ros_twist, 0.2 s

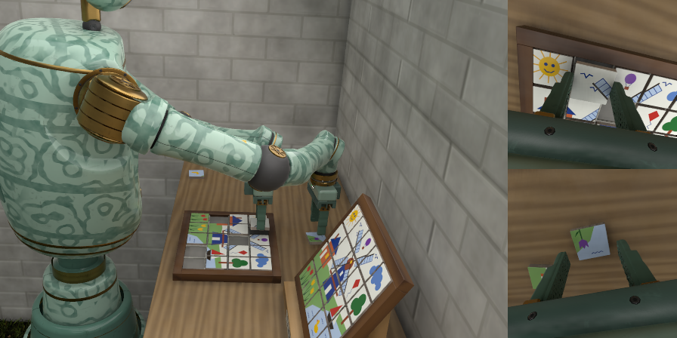R 585 -136 829, 0 0 -100, 26 97 0, 60. L 446 -79 833, 0 -1 -100, -37 -93 0, 47. Base. Camera -76 -1162 1504, 38 83 -40, 92 -39 5

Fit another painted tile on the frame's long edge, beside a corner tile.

right_twist: {linear: {x: 0.000, y: 0.000, z: 0.000}, angular: {x: 0.00, y: 0.00, z: 0.00}}
right_gripper: {position: 0.060}
left_twist: {linear: {x: -0.003, y: 0.002, z: 0.002}, angular: {x: 0.00, y: 0.00, z: 0.00}}
left_gripper: {position: 0.042}
cmd_vel: {linear: {x: 0.000, y: 0.000}, angular: {z: 0.00}}
